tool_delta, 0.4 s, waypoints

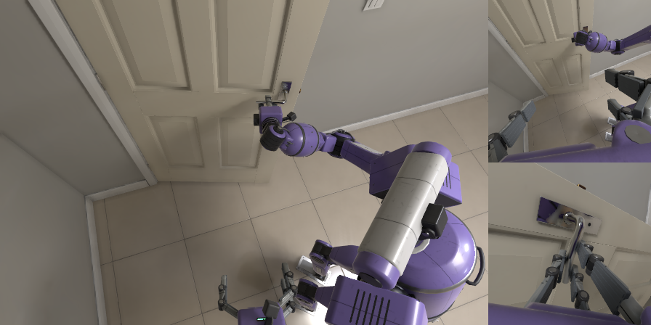R 140 969 730, 1 41 91, 6 91 -41, 16. L 59 752 62, -5 58 82, 100 -2 7, 128. Camera 1988, 4 90 43, 100 -5 0

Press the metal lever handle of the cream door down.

R499507486500501505484 L500500500500500500500
